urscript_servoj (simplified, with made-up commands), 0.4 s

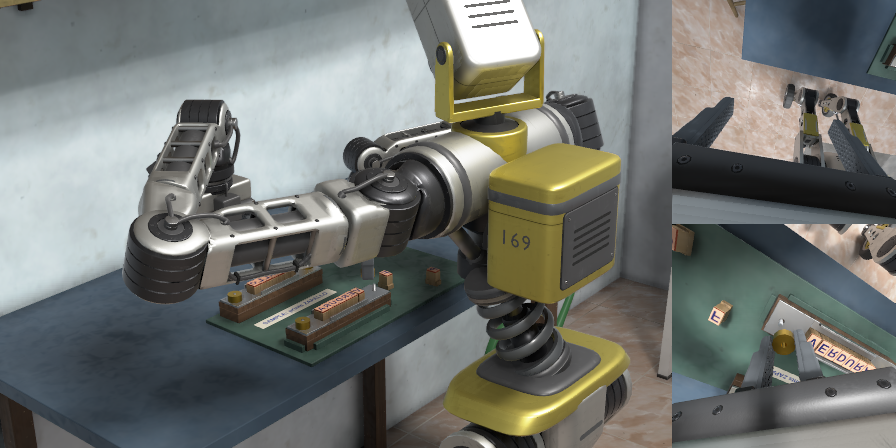R joints 71 42 -85 109 -107 87 -156, 402 -151 83, 0 0 -100, -68 73 0, 24. L joints 109 81 -87 134 -73 103 -125, 287 295 272, 0 0 -100, 0 -100 0, 110. Torso joints 415. Base. Camera -811 1214 895, 64 -68 -37, -74 -68 -3
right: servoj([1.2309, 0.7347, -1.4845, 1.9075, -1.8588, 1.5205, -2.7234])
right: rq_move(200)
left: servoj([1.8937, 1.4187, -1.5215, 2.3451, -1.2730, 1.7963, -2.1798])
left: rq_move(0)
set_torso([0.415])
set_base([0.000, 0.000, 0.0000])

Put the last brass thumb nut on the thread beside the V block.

right: servoj([1.2081, 0.7650, -1.4969, 1.9307, -1.8815, 1.4978, -2.7236])
right: rq_move(255)
